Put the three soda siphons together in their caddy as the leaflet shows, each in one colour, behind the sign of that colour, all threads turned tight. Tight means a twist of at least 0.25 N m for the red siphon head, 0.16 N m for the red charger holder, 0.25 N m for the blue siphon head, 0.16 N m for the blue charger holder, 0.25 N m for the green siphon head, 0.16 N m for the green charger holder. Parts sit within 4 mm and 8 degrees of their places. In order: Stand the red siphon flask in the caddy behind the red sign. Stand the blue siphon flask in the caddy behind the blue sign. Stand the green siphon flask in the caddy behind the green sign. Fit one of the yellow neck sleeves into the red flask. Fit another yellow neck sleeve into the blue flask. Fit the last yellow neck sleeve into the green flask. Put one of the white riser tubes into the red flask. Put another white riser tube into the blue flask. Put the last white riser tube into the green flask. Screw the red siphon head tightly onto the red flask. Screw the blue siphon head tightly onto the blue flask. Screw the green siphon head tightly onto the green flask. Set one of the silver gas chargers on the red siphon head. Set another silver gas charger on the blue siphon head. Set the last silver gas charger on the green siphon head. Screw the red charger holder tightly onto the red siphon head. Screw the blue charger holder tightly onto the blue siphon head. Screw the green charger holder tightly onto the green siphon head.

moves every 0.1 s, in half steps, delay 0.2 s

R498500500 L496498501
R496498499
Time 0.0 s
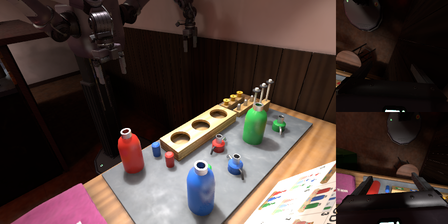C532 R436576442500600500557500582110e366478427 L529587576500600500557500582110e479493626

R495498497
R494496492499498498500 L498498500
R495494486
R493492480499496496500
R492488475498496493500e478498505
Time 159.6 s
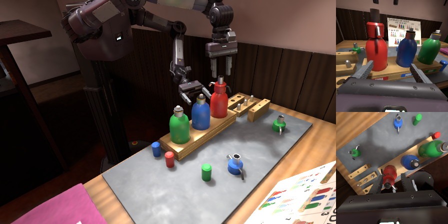C532 R547580433504599487404500473050e468499447 L528617452541521411409500458105e508556575

R481534425487466493500e474522428 L480504438
R482538423487466493500e471532425 L496506456500498500500
R482542422487468493500e468540428 L503502478
R484544422488468491500e463544431
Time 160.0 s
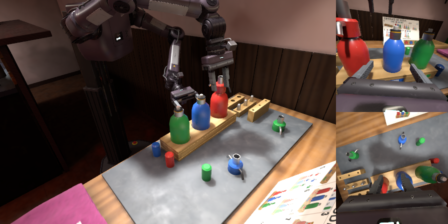C532 R543587416513597479414501449050e462500431 L520618437543521412410500456105e505562562

R485546424488468489500e461540439
R487546425488468489500e461538447
R491548428488466489500e462542454
R494550431491466487500
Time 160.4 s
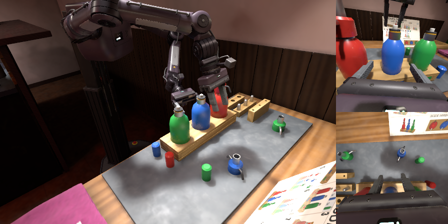C532 R541598398526593475429501429050e452508415 L521619436543521412410500456105e504562559

R498550434491468487500e467546467
R499548438491468486500
R503548445493466486500
R507546452493466486500e488552489 Le499502498
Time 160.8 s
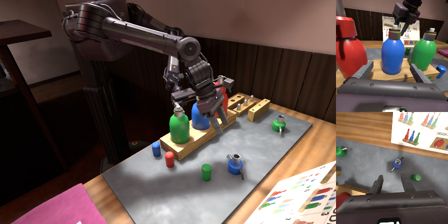C532 R540609382540588477450500414050e443517405 L521619436543521412410500456105e504562560

R513546464495468486500e499554498
R517542473497470487500e509552506
R518530486497476489500e514540512
R514520495498484491500
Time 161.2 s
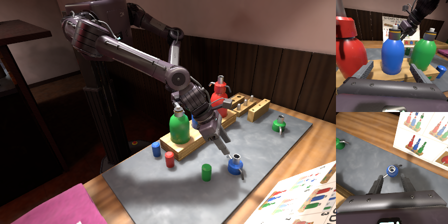C532 R542620372554583485473500404050e439527401 L521619436543521412410500456105e504562560

R507508504499492494500
hold
R497496503500500500500
hold
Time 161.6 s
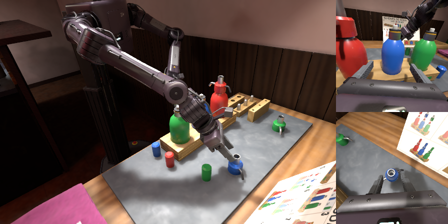C532 R545625370560580490483501401050e440533402 L521619436543521412410500456105e504563560

hold
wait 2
R499496504
L500500502
R499496504
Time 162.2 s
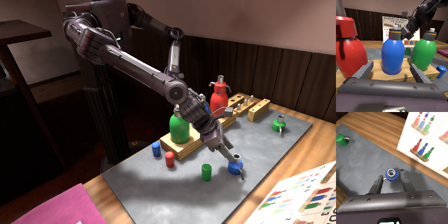C532 R545625370559580490483501401050e440533402 L521619436543521412410500456105e504563560

hold
hold
hold
R510512500498500500500 L506502485
R521530499 L516506467
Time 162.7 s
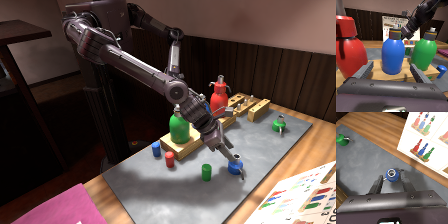C532 R546625370559580490483501401050e441533402 L521619435543521412410500456105e504563560

R525536500 L524510452
R523530499 L525510448
R512516503 L519510455
L514506466
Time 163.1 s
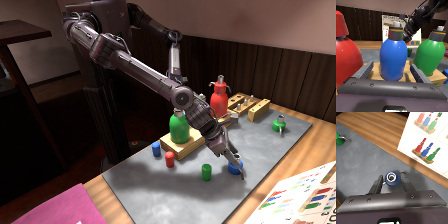C532 R551631369559580490483500401050e447539408 L525621427543521412410500456105e502564554

L506500483
hold
hold
R497496503500500500462 L501498504500500500460
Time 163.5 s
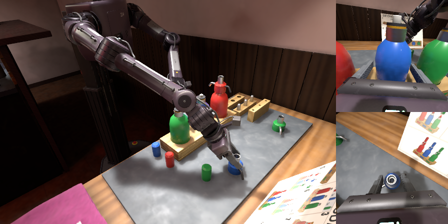C532 R552633369560580490483500401050e449542410 L528622420543521412410500456105e498566546

L500498502500500500460
L498498501500500500460
hold
L497498503500500500473
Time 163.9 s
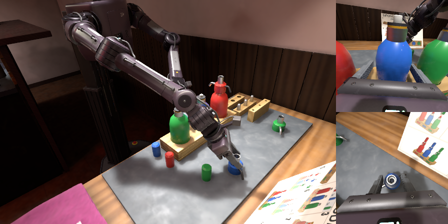C532 R552632369560580490483500401050e449542411 L528622420543521412410500456096e498566546

L499498504
hold
hold
R495494505
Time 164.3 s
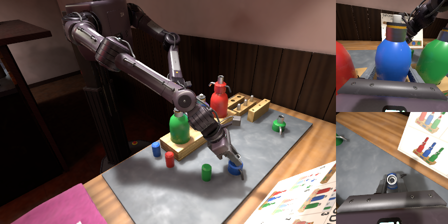C532 R552632369560580490483500401024e449542411 L528623420543521412410500456078e498566546

R494476507500496500500
R494450509500492500500
R487426518500490500500
R478416530500486500500
R472410538500484500500e453446464
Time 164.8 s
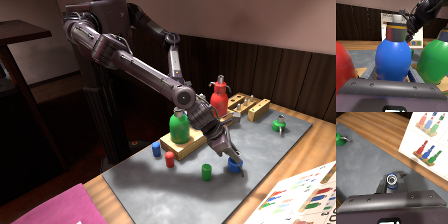C532 R551628370560580492486500401024e447538408 L528623420543521412410500456078e498566546

R471412544500484500500
R467414550500486500500
R464418553500486500500
R463422557500486500500
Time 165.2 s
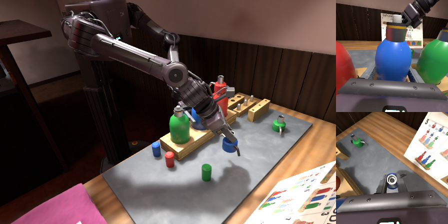C532 R546609377561579498497500400024e435524399 L528623420543521412410500456078e497566545

R461426558500486502500
R461428560500484502500
R458430562502484500500
R455434567502484500500
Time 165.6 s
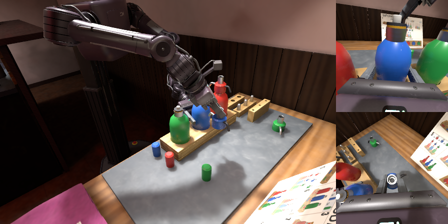C532 R538592389560580504507499400024e423516395 L528623420543521412410500456078e497566545

R452438569500484500500
R451446573500482500500e463482499
R449458574500480502500e467490498
R452476569500480502500e474500498
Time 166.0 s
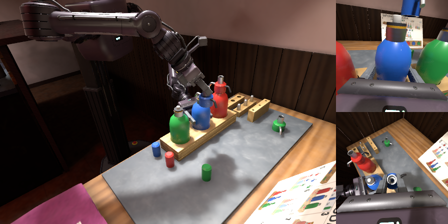C532 R528578403560579512520500402024e411512393 L528623420543521412410500456078e497566545

R461496558502480500500
R474516541502482500500
R486526523500486500500
R493518513500492500500
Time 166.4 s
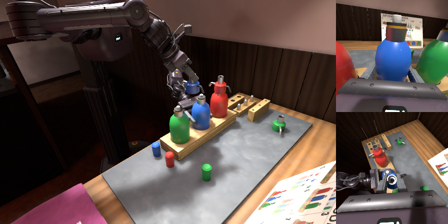C532 R518573417557580520534500406024e404511392 L528623420543521412410500456078e497566545

hold
hold
hold
R512502509
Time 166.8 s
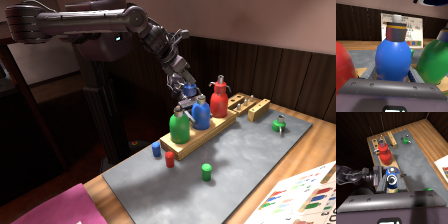C532 R516577420555580524540500409024e403513392 L528623420543521412410500456078e497566546

R527506515
R538508520
R540506522
R535506519
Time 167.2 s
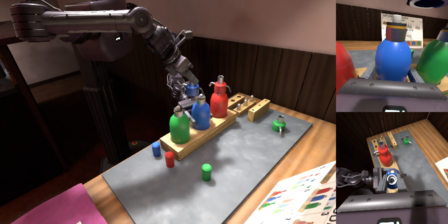C532 R520578422555580525540500409024e407512392 L528623420543521412410500456078e497566545

R527504515
R514504510
R503504505
R497508503
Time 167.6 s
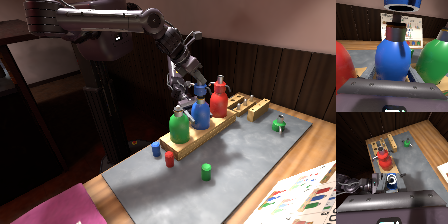C532 R528580425555580524540500409024e415511394 L528623420543521412410500456078e497566546

R497512503
R499516504
R499518504
R497516503
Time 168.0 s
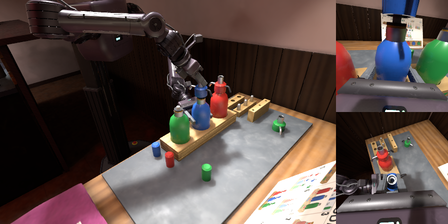C532 R528582425555580524540500408024e416511394 L528623420543521412410500456078e497566545

R498514501
R498508501
R499502504
hold
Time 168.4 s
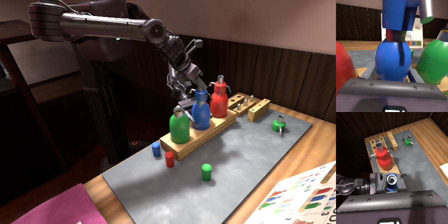C532 R528586425555580524540500408024e417513394 L528623420543521412410500456078e497566546

hold
hold
R498500501
R498504501500500500526
hold
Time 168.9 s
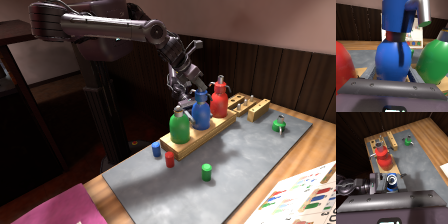C532 R528587425555580524540500408024e417513394 L528623420543521412410500456078e497566546

hold
hold
hold
R499498504
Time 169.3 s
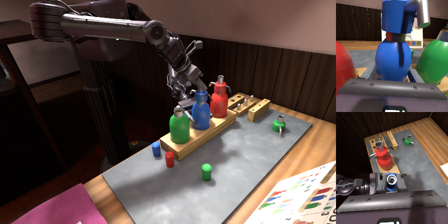C532 R528587425555580524540500409032e417513394 L528623420543521412410500456078e497566545

R499498504498500500500
R499500504497498505500
R497500503495500513500e530480511
R498498501491500518500
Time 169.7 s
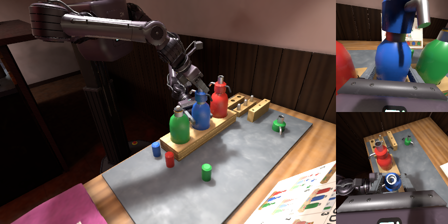C532 R528588425555580524540500409050e417513394 L528623420543521412410500456078e497566546

R498498501491500520500
R496500501491500520500
R496500501491500520500
R496500501489500520500
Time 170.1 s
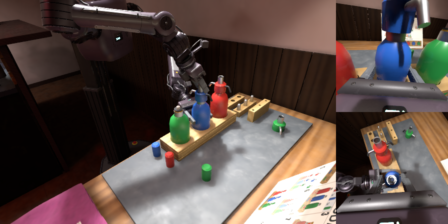C532 R528588425543588519541500409050e425508397 L528623420543521412410500456078e497566545

R495500503489500520500
R495498503491500520500
R496498501491500520500
R496498501491500520500
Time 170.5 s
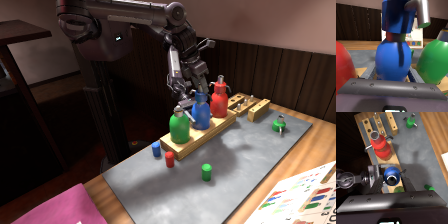C532 R527588425528595512541500409050e434504402 L528623420543521412410500456078e497566545

R496498501491500520500
R496498501491500520500
R496500501491500520500
R495500503491500518500
